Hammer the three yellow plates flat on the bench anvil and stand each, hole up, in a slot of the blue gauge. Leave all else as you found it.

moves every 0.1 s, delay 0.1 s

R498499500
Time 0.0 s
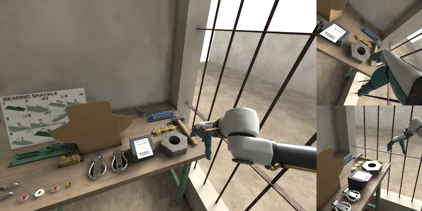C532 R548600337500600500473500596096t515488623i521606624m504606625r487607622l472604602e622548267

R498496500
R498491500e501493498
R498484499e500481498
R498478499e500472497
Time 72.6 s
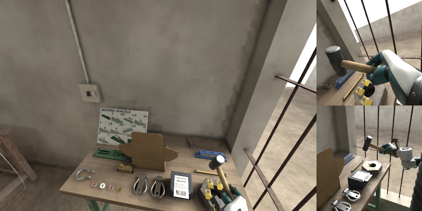C528 R578651330510549587597477502000t508538623i524555626m505549623r488549622l474551608e570631213

R499524494494500500500
R498428508522500502500t510529487l500501500
R499392501527500502500i503483493
R498402487521500502500t514533486
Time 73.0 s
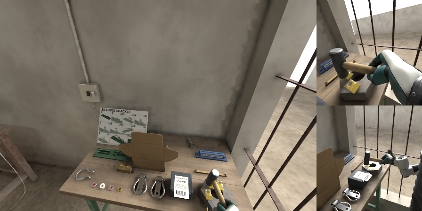C528 R579664329510558581597477505001t504536623i516555625m505550623r488549622l473552608e568632213

R499445483t511531486
R498475494
R498491500
hold
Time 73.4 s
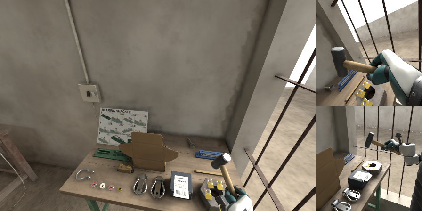C528 R579639326509546589598479501000t506538623i516555625m505550623r488549622l473552608e574628209

R498495501504500500500
hold
Rt510530487
R501500496502501499500
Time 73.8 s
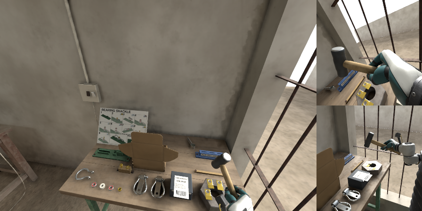C528 R579638326509545589598478501000t506538623i516555625m505550623r488549622l473552608e574628209

R506510491499502497500
R512522485494504495500
R517533479489505494500
R520538477488506493500
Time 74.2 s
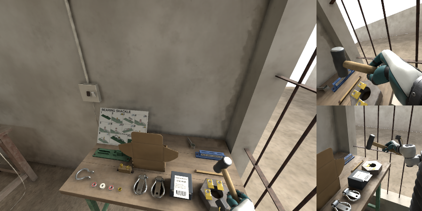C528 R582644323513550585597474500000t506538623i516555625m505550623r488549622l473552608e575626207

R520538477488506493500
R516530481491505494500
R510521487494504496500
R505514493498502497500
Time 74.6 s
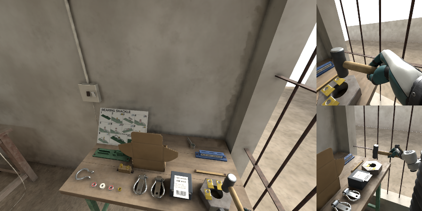C528 R590661314525565572594465499000t506537623i516555625m505550623r488549622l473552608e576624205

R501510496501501499500
R499507498
R498506499
R499507500503500500500
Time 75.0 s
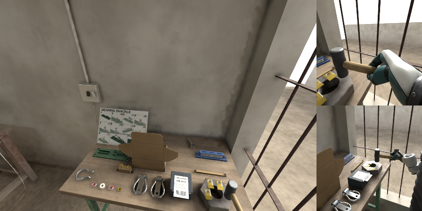C528 R592667311528568568593463499000t506537623i516555625m505550623r488549622l473552608e575625205

R499507500
R499507500500500499500t505516495i503489496m500498499
Rt500501500i500499500m500499500
R498500500t499498500i499502500m500502500r500502500l500502500
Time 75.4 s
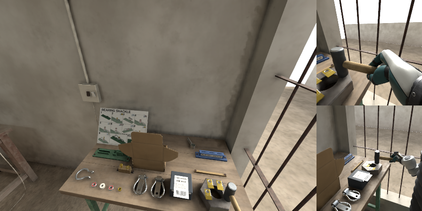C528 R593672311528569567592462500000t507537623i517556625m505550623r488549622l473552608e574626206

Rt499497500i498502500m500503500r500503500l500503500
Ri499501499
hold
R499500499499501506500
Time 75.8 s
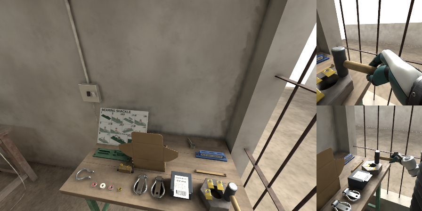C528 R593672312528568568593462499006t505534623i516558626m504552623r488551622l473555608e574626207

R499500496496502517500
R498501494493502524500
R497502493492502526500t503501500i502500500m500504500r500508500l500504500
R496501495493501520500t510506501i505496500m500498502r500499500l500498501
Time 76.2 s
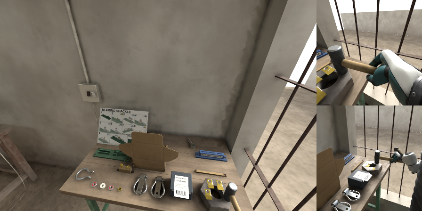C528 R592673310515575564598481499006t505534623i516558625m504553623r488552622l473555608e578624205

R497500498496501510500t509506501m500499502
Ri503496500
R498499500500500500500t502501500i501500500r500496499l500496500
R498498501t502512496i500494498m500498499
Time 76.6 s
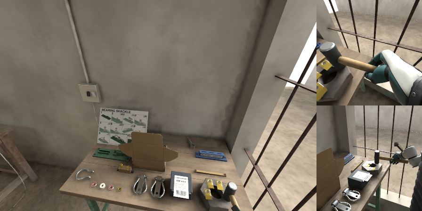C528 R591674308501581559600500498001t514538625i521555625m504552625r488551622l473554609e584620206

Rt503524490i499488495m500495497
Rt504530485i499483493m500492496
Ri499484492l501499499
Rt503525488i499484493l501498499
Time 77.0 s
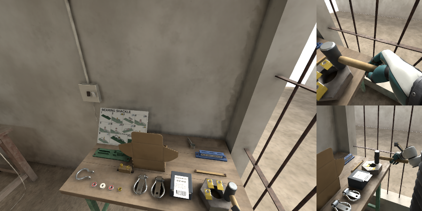C528 R591674308501581559600500498000t515543623i521554625m504549624r488549621l472551609e585620205

hold
hold
Ri495484493
hold
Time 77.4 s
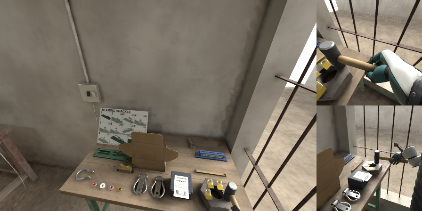C528 R591674308501582558600500498000t516544622i525554625m504547623r488549621l473550609e584620206

hold
R499494499l502500500
R499490499
R499481499t503523489
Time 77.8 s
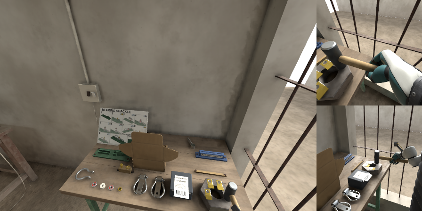C528 R591673308501581558600500499000t514544622i520554625m504547623r488549621l473550609e586620205

R498473501l499501500
R494461506506499498500
R489454511512497497500i501482492
R482450518518493495500
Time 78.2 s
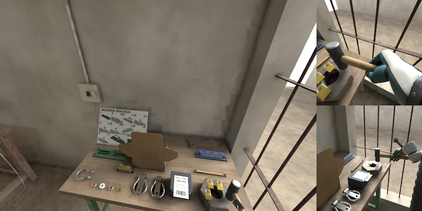C528 R590665308501582557600500499000t514544622i519556625m504547623r488549621l473550608e589617206

R477455524523491493500
R475463526524491493500
R478471524523492494500t502527488i492485493
R482476520519493495500
